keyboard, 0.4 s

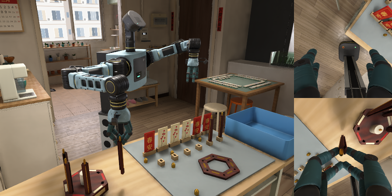R -109 420 755, 1 100 1, -100 1 6, 7, tips 19 -12 130, 19 11 130, -19 5 128, -19 -5 128. L 292 329 1383, 0 100 0, -37 0 -93, 112, tips 19 66 131, 19 -66 131, -19 -66 131, -19 66 131. Base. Camera 620, 0 32 95, 100 1 0

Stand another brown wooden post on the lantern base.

R> a37 s20 q9 x7
